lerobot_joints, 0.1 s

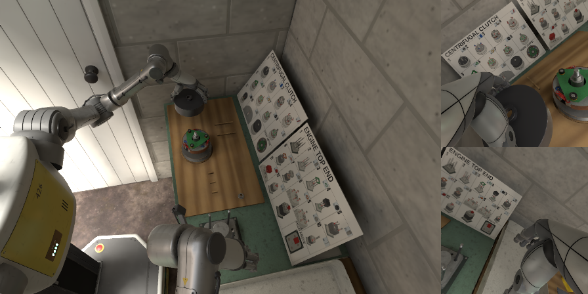R joints 78 53 -53 118 -118 96 -105, 554 -96 310, 0 0 -100, 100 0 0, 104, tips 9 -10 133, 25 112 135, 7 113 135, -11 113 131. L joints -3 47 33 116 59 -94 1, 450 602 163, -5 -7 -100, -100 1 5, 104, tips 8 16 129, 25 -125 126, 6 -126 126, -12 -123 126. Torso joints 731. Base. Camera 511 -262 1041, 6 57 -82, 100 -7 2
{"right_j1.pos": 78.3, "right_j2.pos": 53.0, "right_j3.pos": -53.2, "right_j4.pos": 117.8, "right_j5.pos": -118.3, "right_j6.pos": 96.0, "right_j7.pos": -105.0, "right_grip.pos": 100, "right_thumb_x.pos": 8.8, "right_thumb_y.pos": -10.0, "right_thumb_z.pos": 133.1, "right_index_x.pos": 24.9, "right_index_y.pos": 112.2, "right_index_z.pos": 134.9, "right_middle_x.pos": 6.5, "right_middle_y.pos": 112.7, "right_middle_z.pos": 135.3, "right_ring_x.pos": -11.4, "right_ring_y.pos": 113.1, "right_ring_z.pos": 131.3, "left_j1.pos": -3.3, "left_j2.pos": 46.9, "left_j3.pos": 32.9, "left_j4.pos": 116.1, "left_j5.pos": 58.7, "left_j6.pos": -93.8, "left_j7.pos": 0.7, "left_grip.pos": 100, "left_thumb_x.pos": 8.1, "left_thumb_y.pos": 16.3, "left_thumb_z.pos": 128.7, "left_index_x.pos": 25.0, "left_index_y.pos": -125.0, "left_index_z.pos": 126.4, "left_middle_x.pos": 6.4, "left_middle_y.pos": -126.5, "left_middle_z.pos": 126.3, "left_ring_x.pos": -11.5, "left_ring_y.pos": -123.2, "left_ring_z.pos": 125.6, "t1.pos": 731.5, "forward.pos": 0.0, "left.pos": 0.0, "turn_left.pos": 0.0}

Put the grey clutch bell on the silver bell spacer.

{"right_j1.pos": 78.3, "right_j2.pos": 53.0, "right_j3.pos": -53.2, "right_j4.pos": 117.9, "right_j5.pos": -118.3, "right_j6.pos": 96.0, "right_j7.pos": -105.0, "right_grip.pos": 100, "right_thumb_x.pos": 8.8, "right_thumb_y.pos": -9.9, "right_thumb_z.pos": 133.1, "right_index_x.pos": 24.9, "right_index_y.pos": 112.2, "right_index_z.pos": 134.9, "right_middle_x.pos": 6.5, "right_middle_y.pos": 112.7, "right_middle_z.pos": 135.4, "right_ring_x.pos": -11.4, "right_ring_y.pos": 113.0, "right_ring_z.pos": 131.4, "left_j1.pos": -1.5, "left_j2.pos": 47.9, "left_j3.pos": 30.8, "left_j4.pos": 121.0, "left_j5.pos": 64.4, "left_j6.pos": -96.7, "left_j7.pos": 0.4, "left_grip.pos": 100, "left_thumb_x.pos": 6.1, "left_thumb_y.pos": -6.0, "left_thumb_z.pos": 133.2, "left_index_x.pos": 23.9, "left_index_y.pos": -113.7, "left_index_z.pos": 130.5, "left_middle_x.pos": 6.4, "left_middle_y.pos": -119.1, "left_middle_z.pos": 128.3, "left_ring_x.pos": -11.4, "left_ring_y.pos": -117.5, "left_ring_z.pos": 127.5, "t1.pos": 731.6, "forward.pos": 0.0, "left.pos": 0.0, "turn_left.pos": 0.0}
